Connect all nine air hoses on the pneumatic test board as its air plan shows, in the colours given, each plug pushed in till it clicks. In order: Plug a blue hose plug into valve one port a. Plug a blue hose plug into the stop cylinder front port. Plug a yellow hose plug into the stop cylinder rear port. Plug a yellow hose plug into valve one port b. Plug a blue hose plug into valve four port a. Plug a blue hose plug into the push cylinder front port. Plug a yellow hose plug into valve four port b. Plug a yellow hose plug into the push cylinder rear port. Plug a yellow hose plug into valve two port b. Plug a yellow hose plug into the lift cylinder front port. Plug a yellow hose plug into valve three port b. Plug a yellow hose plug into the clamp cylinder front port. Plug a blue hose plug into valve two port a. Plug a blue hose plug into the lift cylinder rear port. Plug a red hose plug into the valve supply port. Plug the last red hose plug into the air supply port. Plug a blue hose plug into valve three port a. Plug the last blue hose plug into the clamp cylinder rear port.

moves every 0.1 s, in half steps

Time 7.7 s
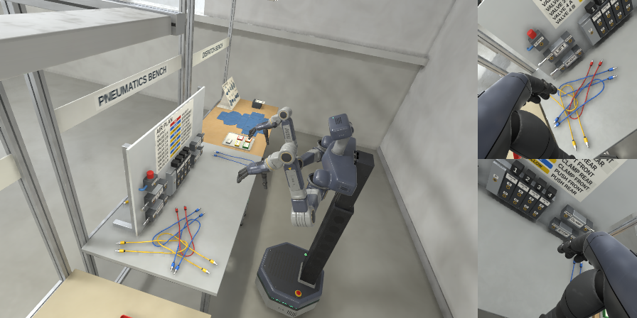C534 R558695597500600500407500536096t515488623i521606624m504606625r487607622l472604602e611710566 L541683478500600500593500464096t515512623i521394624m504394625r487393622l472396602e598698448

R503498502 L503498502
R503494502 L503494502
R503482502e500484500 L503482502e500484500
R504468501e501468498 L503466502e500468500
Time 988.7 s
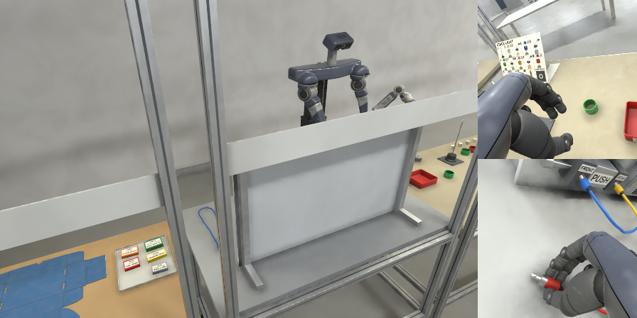C528 R685763641509599493458497409012t515531625i524559626m507559625r490541566l479539560e634713724 L789702738505594467415521548027t515474624i523432625m506432626r490459566l478461560e721721781

R495488504t501515495i498492497m499495497r500500498l500501498
R491468505t502525491i498488496m499492496r500500497l501500497
R487444505t503526490i498487495m499489495
R484434508i497486495r500500497l501500497
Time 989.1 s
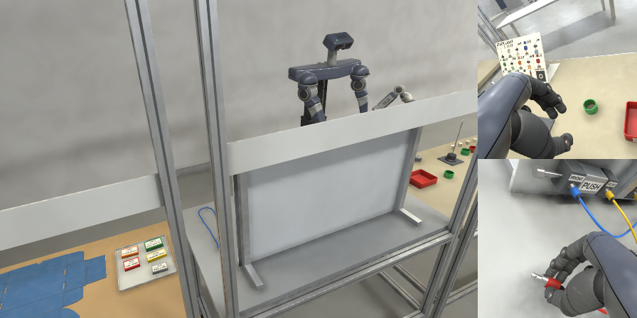C528 R684757641509599493458497409009t515534624i524558626m506559625r490540563l479539557e633714725 L789702738505594467415521548027t515474624i523432625m506432626r490459566l478461560e721721781

R487454507r500500497
Rm500489495l500500498
Rr500500497l500500498
hold
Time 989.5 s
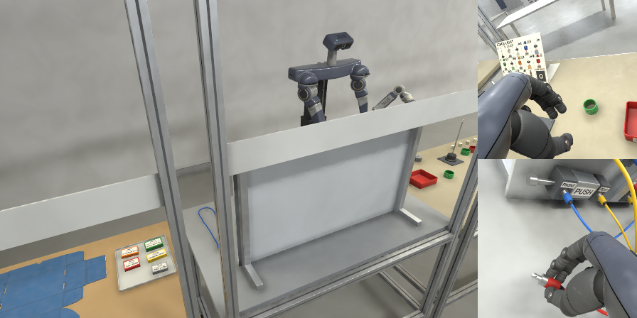C528 R683752642509599493458498409009t515534624i523557626m507558625r490540560l479539554e633714725 L789702738505594467415521548027t515474624i523432625m506432626r490459566l478461560e721721781

Rr500501497l500501498
R496492499
R490466495501504497500
R485438488504510494500r500501498l500501499
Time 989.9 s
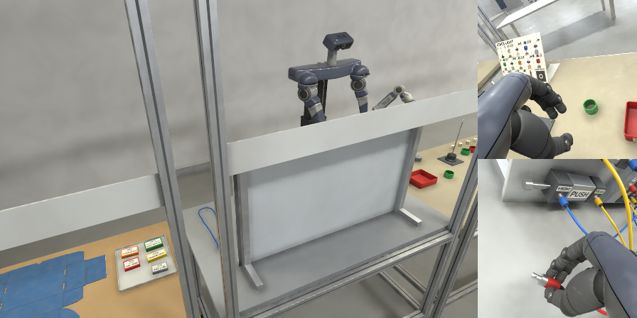C528 R681747641511599493456499410009t515534624i523557626m507558625r490541558l479540552e633714725 L789702738505594467415521548027t515474624i523432625m506432626r490459566l478461560e721721781

R484420484504514492500
R481414483504516492500
R479414482504516492500
R478414480503516490500r499501499l500501499
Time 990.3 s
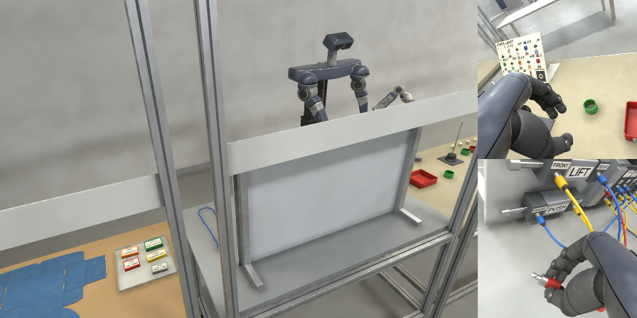C528 R679731638515599495447504415009t515534624i523557626m507558625r490542556l478541552e637709719 L789702738505594467415521548027t515474624i523432625m506432626r490459566l478461560e721721781

R475416477502518489500
R468420471502522489500
R464434464504526486500
R461448461504528486500
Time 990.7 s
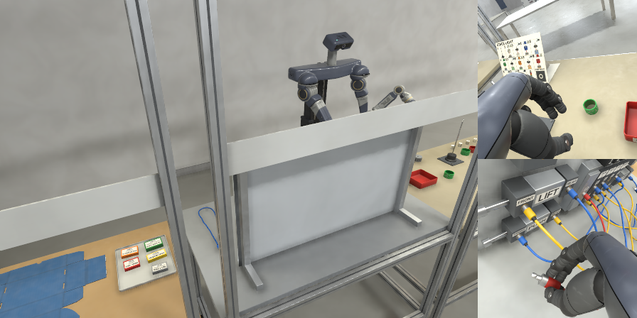C528 R672713630525597493432512427009t515534624i523557626m507558625r489543556l478542551e642702712 L789702738505594467415521548027t515474624i523432625m506432626r490459566l478461560e721721781

R459458462504528486500
R459460462501528485500
R462456465499528485500
R465448468499528485500
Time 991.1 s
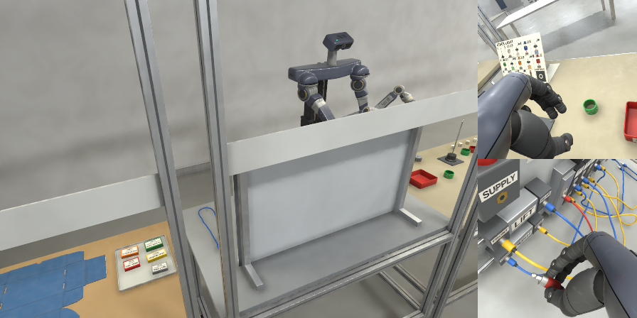C528 R665705622532594489422520441009t515534624i523557626m507558625r489543556l478542551e643695705 L789702738505594467415521548027t515474624i523432625m506432626r490459566l478461560e721721781

R470442468498528484500
R473442465497528486500
R487460452498524488500
R502482440499520490500
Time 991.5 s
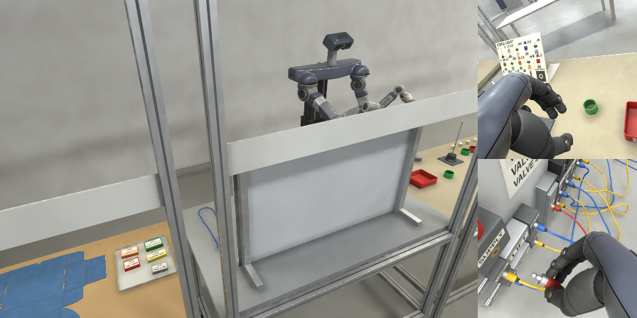C528 R661693611540589479413529459009t515534624i523557626m507558625r489543556l478542551e644684697 L789702738505594467415521548027t515474624i523432625m506432626r490459566l478461560e721721781

R512502445497514492500
R513510459499508496500
R506508481
hold
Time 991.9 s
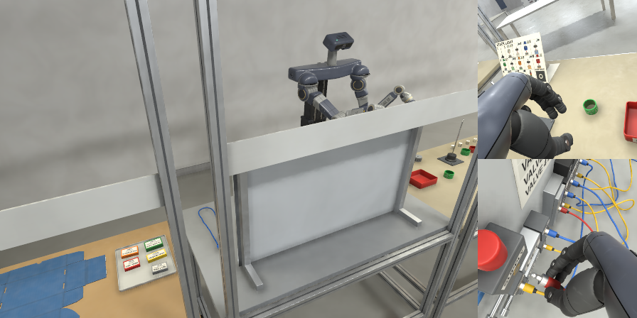C528 R663695603541589477412531464009t515534624i523557626m507558625r489543556l478542551e644677692 L789702738505594467415521548027t515474624i523432625m506432626r490459566l478461560e721721781

R499498503497500499500i498487495m498488494
hold
R499500503
hold
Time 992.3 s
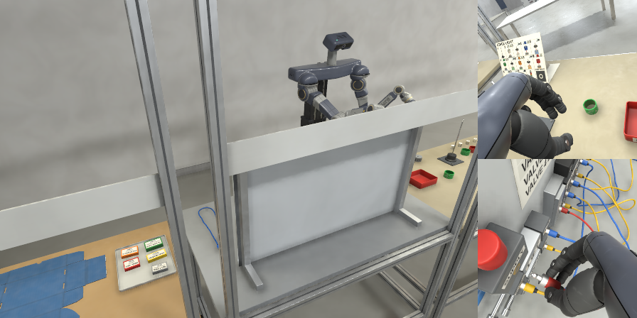C528 R663695604541588476412531464009t514534624i523557626m505558625r489543556l478542551e644677693 L789702738505594467415521548027t515474624i523432625m506432626r490459566l478461560e721721781

hold
R500496494507498502500
R505496483515496505500
R507494478512496504500
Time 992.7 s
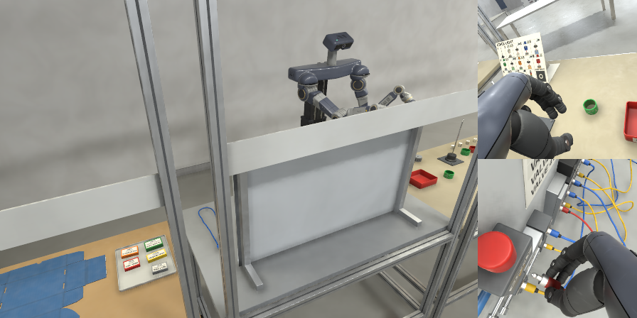C528 R664694601539590483412531464009t514534624i523557626m505558625r489543556l478542551e644671690 L789702738505594467415521548027t515474624i523432625m506432626r490459566l478461560e721721781

R506496481505498502500
R504498486
R503498490
R501498496
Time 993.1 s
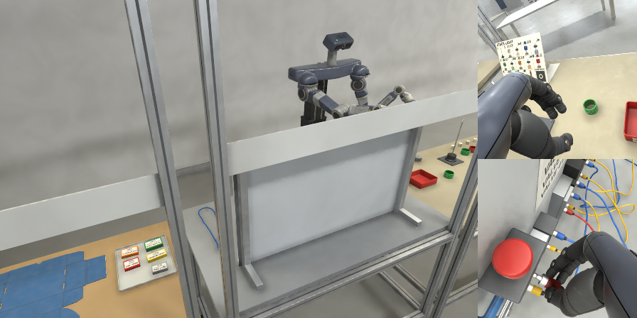C528 R666694598538591484412531464009t514534624i523558626m505558625r489543556l478542551e642663687 L789702738505594467415521548027t515474624i523432625m506432626r490459566l478461560e721721781

R497498499
hold
hold
R498496501
R499494498
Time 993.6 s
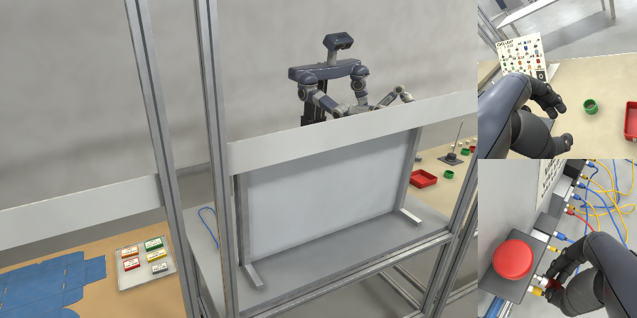C528 R666694598538591484412531464009t514534624i523557626m505558625r489543556l478542551e642662686 L789702738505594467415521548027t515474624i523432625m506432626r490459566l478461560e721721781

R497490499
R497490499
R497490499m500490495
R499490496
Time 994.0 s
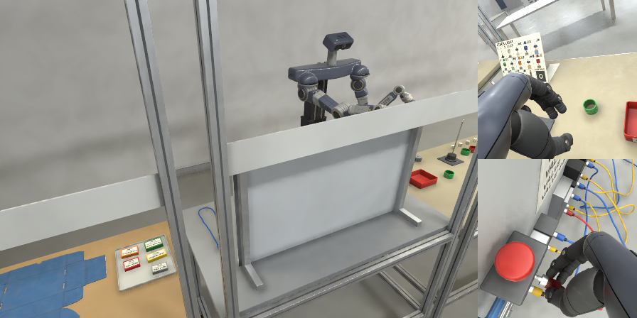C528 R666694597538591485412531464009t514534624i523558626m505558625r489543556l478542551e642661686 L789702738505594467415521548027t515474624i523432625m506432626r490459566l478461560e721721781

R503490490
R505492485
hold
R502494495
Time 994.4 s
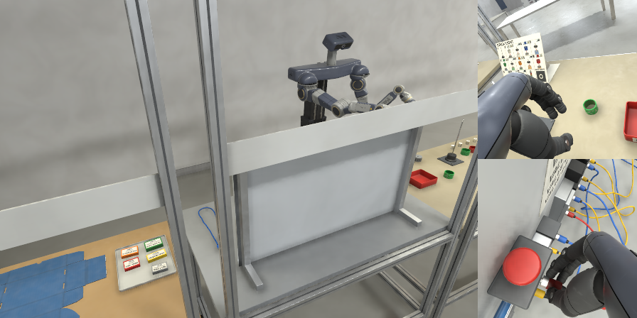C528 R666693596538591485412531464008t512534624i523557626m505558625r489543556l478542551e640655684 L788701738505594467415521548027t515474624i523432625m506432626r490459566l478461560e721721781

hold
hold
hold
Rt507523491
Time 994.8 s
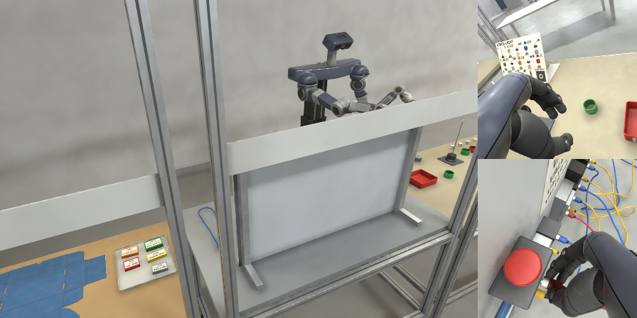C528 R666693595538591485412531464008t511534624i523557626m505559625r489543556l478542551e640654684 L788701738505594467415521548027t515474624i523432625m506432626r490459566l478461560e721721781

R501498502t504511497i500494498m501495498
R498500505t500499500i500501500m500500501
R498504511494500496500t500498500i500502500m500502500
R495506521490502495500t499497500i499503500m499503500
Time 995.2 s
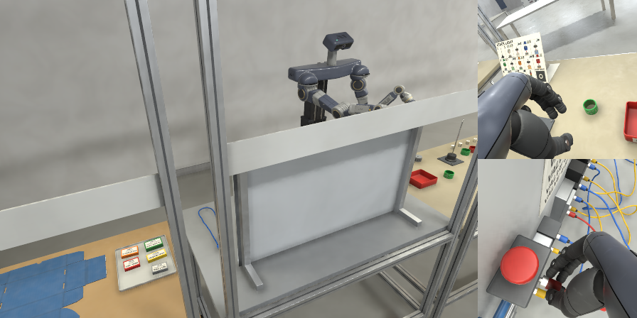C528 R666693596540590481412531464013t512532624i523559626m505560625r489543556l478542551e642660686 L789702738505594468415521548027t515474624i523432625m506432626r490459566l478461560e721721781

R491508529488504496500t500497500i499503500m499504499
R491506529488504496500t501494500i500508500m500506500r500499502l501499502
R493504517t502496500m501504500r500499503l500499503
Rt502498500m502503500r500500505l500498504
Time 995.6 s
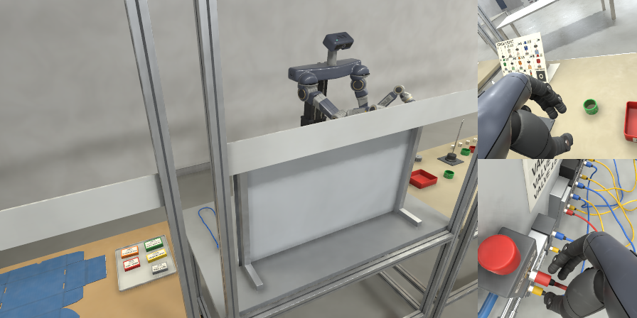C528 R665694600541588475412531463024t513527624i523567626m505566625r490542558l478541553e644674691 L789701738505594467415521548027t515474624i523432625m506432626r490459566l478461560e721721781

Rt502500500i501501499r500500505l501498506
Rm501501500r500499503
R497498503t501505500i500494500m501496500r500498506l501499504
Ri500496500m500496500
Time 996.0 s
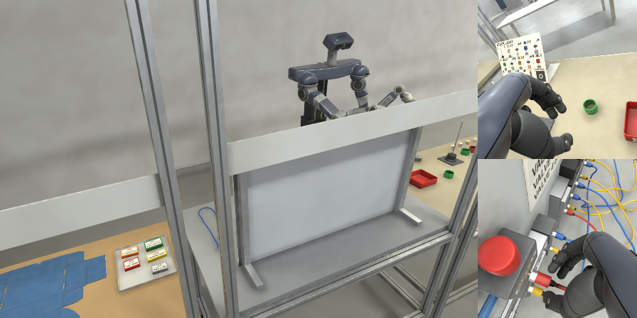C528 R665694600541588475412531463023t514528624i524566625m506566625r490541563l479539558e644674691 L789702738505594467415521548027t515474624i523432625m506432626r490459566l478461560e721721781

Ri500496500m500495500
Rt500504500i500495500m500495500
Rt500504500
Ri500495500m500495500
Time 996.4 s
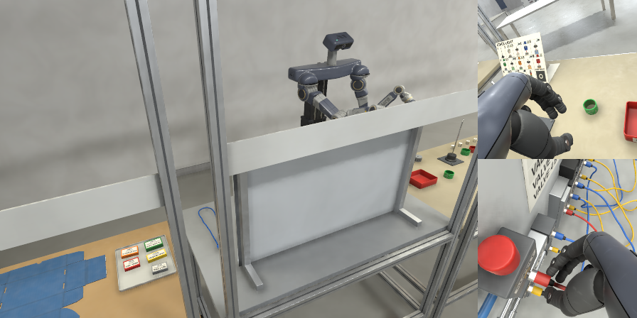C528 R665694600541588475412531463010t515534624i524560626m506559625r490540566l479539559e644674691 L789702738505594467415521548027t515474624i523432625m506432626r490459566l478461560e721721781

Rt500504500i500499500m500495500
Rt500499500m500495500
Rm500495500
Rm500495500
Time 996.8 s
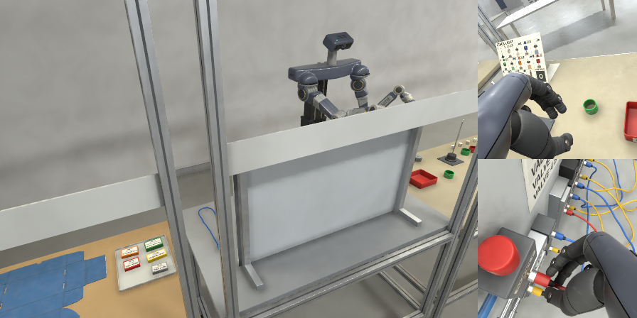C528 R665694600541588475412531464008t515533624i524560626m506554626r490540566l479539559e644674691 L789702738505594467415521548027t515474624i523432625m506432626r490459566l478461560e721721781

Rm500495500
Rm500494500
Rt501502499i500498499m500498499
Rt502514496i499492498m499493496r500501498l500500499
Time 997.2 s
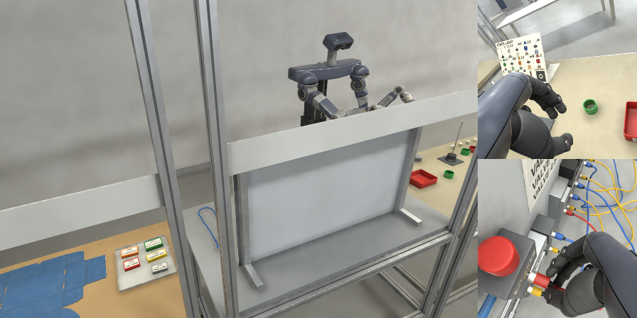C528 R665694600541588475412531463007t515533624i524558625m507551626r490540566l479539559e644674691 L789702738505594467415521548027t515474624i523432625m506432626r490459566l478461560e721721781

R502496499t503526491i498487496m498489493r500500497l501500497
R502494495t503524491i498488496
R503494490t503525490i497488495m499488493r500500497l501501497
R505496485t505528488i497486494m500486492r500500497l501501497
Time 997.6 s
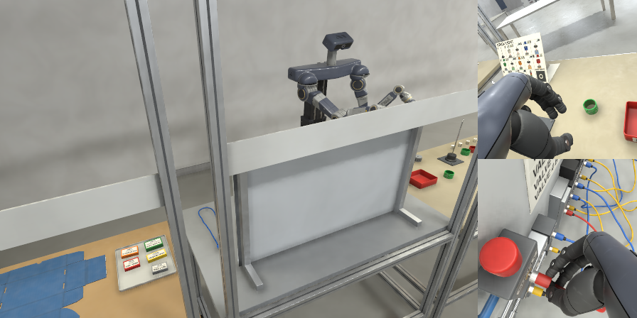C528 R665694600541588476412531464004t513535624i523557625m505551625r490540563l479539556e644672690 L788701738505594467415521548027t515474624i523432625m506432626r490459566l478461560e721721781

R508496480t505530486i497485493m500485491
R508498476t505532485i498484493r500500497l500500498
R509498478m497484491l500500498
Rr500501497l500500498
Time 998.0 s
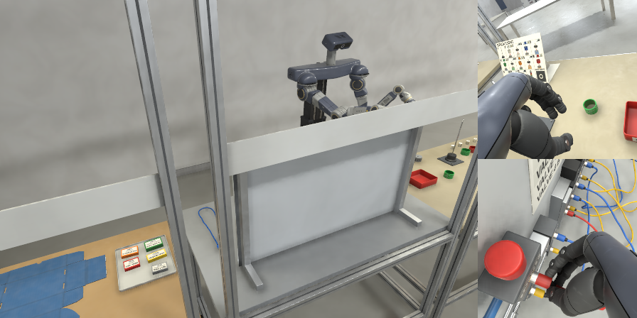C528 R665694598541588476412531464003t513535624i525556625m507550625r490540559l479540553e643669689 L788701739505594467415521548027t515474624i523432625m506432626r490459566l478461560e721721781

Ri496485494l500501498
hold
Rr500501498
hold
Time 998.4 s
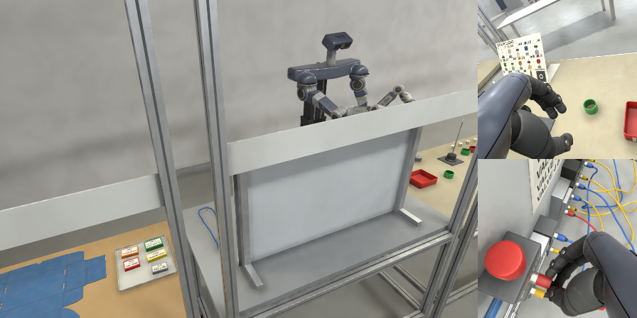C528 R665694598541588476412531464003t513535624i524556625m507550625r490541557l478541552e643669689 L788701739505594467415521548027t515474624i523432625m506432626r490459566l478461560e721721781

hold
Ri496484493r500502499l500501499
R507496489
R504496499
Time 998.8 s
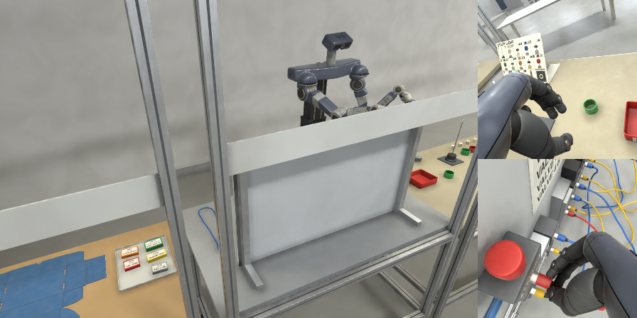C528 R665694598541588476412531464003t512535624i523556625m507550625r490543556l478542551e643669689 L788701739505594467415521548027t515474624i523432625m506432626r490459566l478461560e721721781

R500496506
R500496511
R498496511
hold
